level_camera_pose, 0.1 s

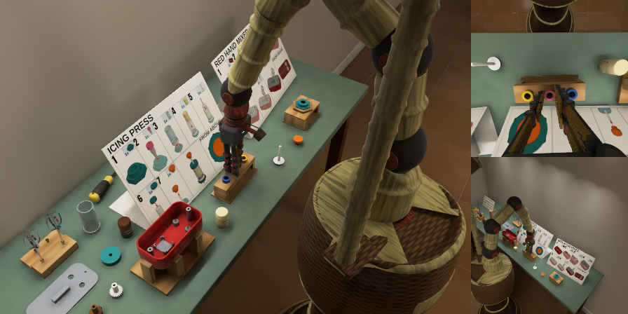R 5 1020 987, 0 100 0, -53 0 -85, 23. Base. Camera 1960, 0 71 71, 100 -1 0
R501755497500600500447500415023 B500500500

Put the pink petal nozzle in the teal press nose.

R501751497500600500447500415018
